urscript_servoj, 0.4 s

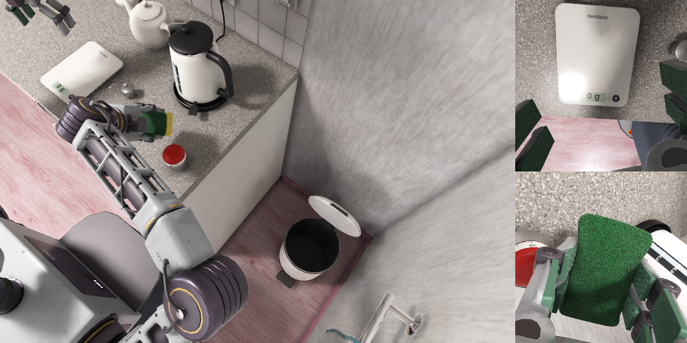R joints 138 19 -98 103 102 -78 148, 501 72 1043, 57 10 -82, 73 41 55, 53. L joints 151 50 -127 70 -61 115 -146, 531 454 1122, 0 0 -100, 34 -94 0, 112. Torso joints 92. Camera 304 -419 1765, 32 24 -92, 61 -79 1
servoj([2.4011, 0.3384, -1.7106, 1.7968, 1.7755, -1.3609, 2.5772]) # right
rq_move(135) # right
servoj([2.6436, 0.8723, -2.2226, 1.2178, -1.0582, 2.0067, -2.5536]) # left
rq_move(0) # left
set_torso([0.092])

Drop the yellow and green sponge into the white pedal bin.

servoj([2.4628, 0.5749, -1.8218, 2.0075, 1.5218, -1.2489, 2.7804]) # right
rq_move(138) # right
servoj([2.6433, 0.8715, -2.2227, 1.2155, -1.0589, 2.0073, -2.5552]) # left
